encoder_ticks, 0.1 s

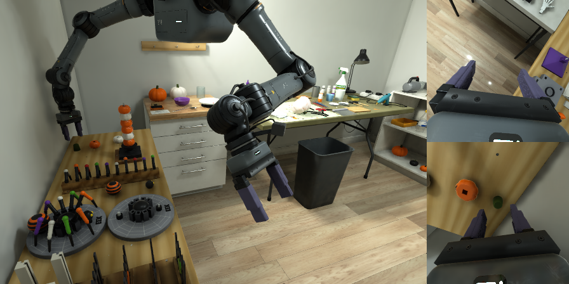R joints 68 52 -120 77 -41 -3 -172, 419 -421 819, 0 0 -100, 94 34 0, 53. L joints -35 31 28 114 -13 -89 -78, 236 631 979, -9 64 -77, 99 14 0, 94. Torso joints 658. Base. Camera 592 852 1297, -59 -69 -42, -77 64 2
2827,2639,677,2928,1583,2008,90,53,1650,2404,2365,3341,1906,1031,1156,94,658,0,0,2048

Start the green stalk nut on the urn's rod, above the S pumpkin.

2809,2623,677,2902,1598,2015,87,54,1650,2404,2367,3341,1905,1032,1155,94,658,0,0,2048
